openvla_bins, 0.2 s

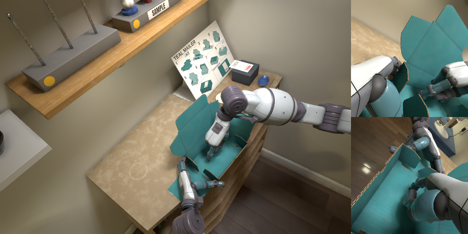R 187 118 972, 16 40 90, -69 70 -18, 0, tips 44 95 117, 41 139 148, 7 50 80. L 122 218 910, 71 -33 62, 70 46 -55, 119, tips 19 35 139, 30 -155 135, 6 -147 144. Base. Camera 1722, -14 -66 -74

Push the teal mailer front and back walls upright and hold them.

128 128 128 128 128 128 0 128 128 128 128 128 128 128 128 128 127 127 127 127 131 126 255 128 127 128 128 130 129 128 129 129 128 128 128
